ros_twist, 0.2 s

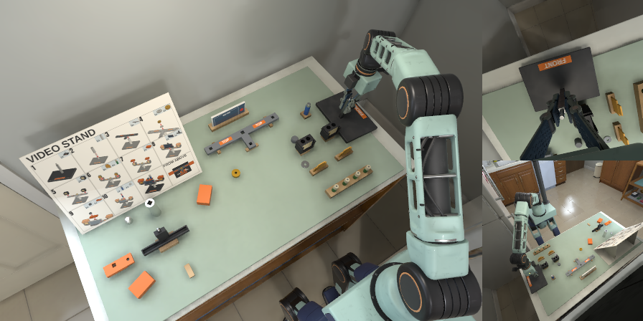R 567 -323 93, 2 2 -100, -100 8 -1, 12. Base. Camera 169 357 987, 40 -25 -88, -52 -85 0

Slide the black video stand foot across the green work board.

twist: {linear: {x: -0.012, y: 0.000, z: 0.000}, angular: {x: 0.00, y: 0.00, z: 0.00}}
gripper: {position: 0.000}
cmd_vel: {linear: {x: 0.000, y: 0.000}, angular: {z: 0.00}}
